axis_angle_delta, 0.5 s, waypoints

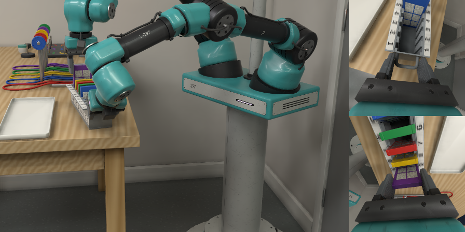R 692 -92 944, 0 0 -100, 95 -31 0, 59. L 774 158 881, -24 -75 -62, -95 31 0, 54. Camera 1469 1327 1315, -60 -73 -32, -78 63 1

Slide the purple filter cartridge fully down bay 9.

right position: 0.0 0.0 -4.1; gripper: 5.0
left position: 0.0 0.0 0.0; rotation: 0.83 0.04 -0.56 0.1; gripper: 4.4
